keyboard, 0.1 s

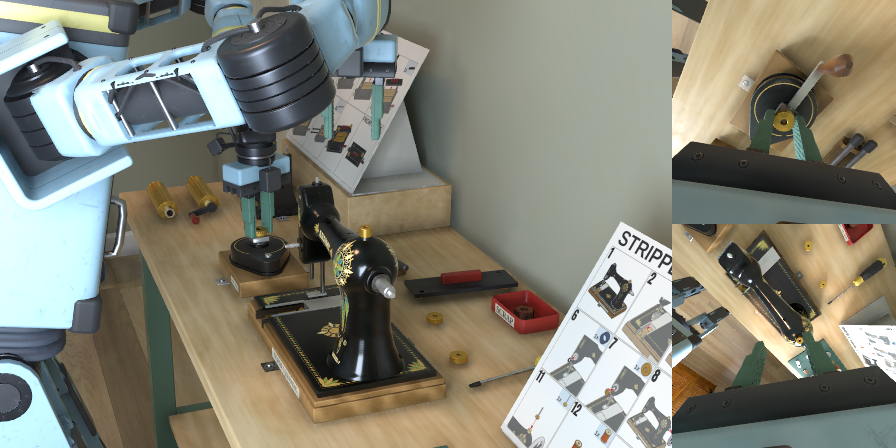R 20 345 1269, 0 100 0, 99 0 -11, 50. L -135 610 1601, 0 100 0, 72 0 70, 26. Base. Camera 696, 0 35 94, 100 0 0

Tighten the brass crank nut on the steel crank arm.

L> e2 z15
